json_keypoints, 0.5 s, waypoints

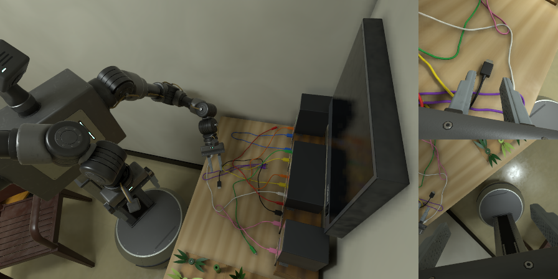R 455 40 468, 0 0 -100, 1 -100 0, 110. L 384 387 68, 58 -50 -64, -65 -76 0, 34. Base. Camera 835 32 1084, -47 37 -80, 74 66 -13
{"right": {"points": [454.4, 40.4, 588.0, 454.2, 105.2, 467.9, 454.8, -24.8, 468.1]}, "left": {"points": [314.2, 446.5, 145.1, 366.7, 366.2, 68.1, 401.8, 407.1, 68.2]}, "base": [0.0, 0.0, 0.000]}

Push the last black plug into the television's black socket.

{"right": {"points": [454.6, 40.3, 587.7, 454.3, 105.1, 467.6, 455.0, -24.9, 467.8]}, "left": {"points": [353.2, 435.1, 100.3, 394.3, 349.0, 23.4, 432.2, 381.4, 23.4]}}
